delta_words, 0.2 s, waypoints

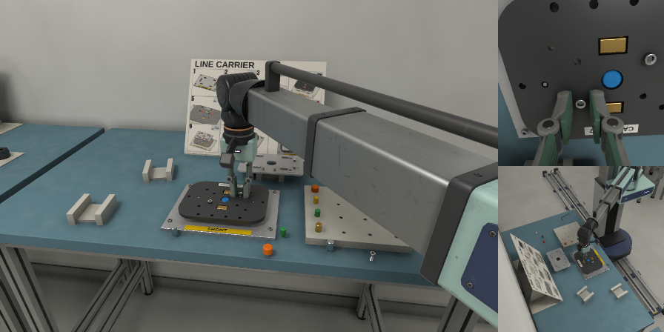R -21 386 625, 0 100 0, -98 0 18, 17. Base. Camera 1279, 0 46 89, 100 0 0

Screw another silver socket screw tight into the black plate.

R right 0 ccw 25 close 17 B500500500
